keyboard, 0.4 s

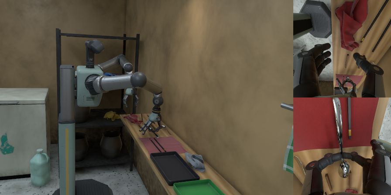R 85 647 1686, -9 100 -2, -95 -9 -30, 0, tips 0 -10 129, 23 79 145, 0 6 132, -23 88 140. L -97 545 2016, 5 99 -14, 95 -1 30, 59, tips 0 39 145, 23 -38 146, 0 -38 147, -23 -37 147. Base. Camera 691, 1 23 97, 100 -6 0

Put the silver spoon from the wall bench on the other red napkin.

R> d11 f2 s57
